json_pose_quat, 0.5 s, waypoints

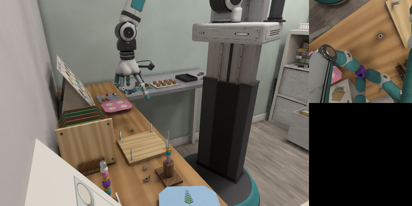R 510 -186 154, 0 -1 -100, 95 -31 0, 15, tips 0 -16 132, 104 -33 137, 10 13 133, -9 12 132, -103 -34 137. Camera 1028 454 444, -67 -64 -38, -68 73 -2
{"arm": {"position": [0.510, -0.186, 0.154], "rotation": [0.002, 0.810, 0.586, -0.004], "gripper": 0.015, "thumb": [0.000, -0.016, 0.132], "index": [0.104, -0.033, 0.137], "middle": [0.010, 0.013, 0.133], "ring": [-0.009, 0.012, 0.132], "little": [-0.103, -0.034, 0.137]}}

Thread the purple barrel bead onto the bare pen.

{"arm": {"position": [0.564, -0.063, 0.186], "rotation": [0.001, 0.845, 0.534, -0.003], "gripper": 0.012, "thumb": [0.000, -0.015, 0.131], "middle": [0.009, 0.012, 0.131], "ring": [-0.008, 0.012, 0.131]}}
